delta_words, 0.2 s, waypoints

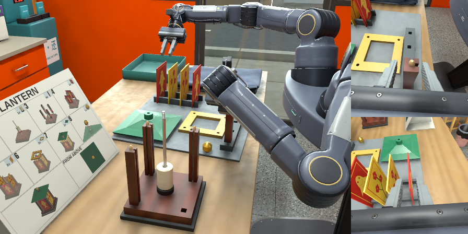R -41 389 1376, -27 57 -78, -95 0 33, 24. L 165 433 936, 26 62 74, 94 0 -33, 44. Base. Camera 582, 0 45 89, 100 1 0

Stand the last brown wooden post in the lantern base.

R right 0 L right 1 down 3 away 4 tipaway 0 B500500500
